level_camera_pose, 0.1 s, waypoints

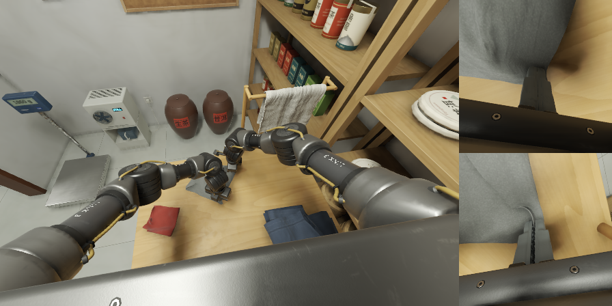R 12 797 477, -3 98 21, 8 -20 98, 2. L -50 810 305, 0 100 0, 92 0 -38, 0. Base. Head -9 54. Camera 1624, 0 81 58, 100 0 0
R503699369497598521508480598002 L487702326500600500592500462000 B500500500 E500500

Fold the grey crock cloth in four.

R503699370497598521509479597003 L487703326500600500592500461004 E499500
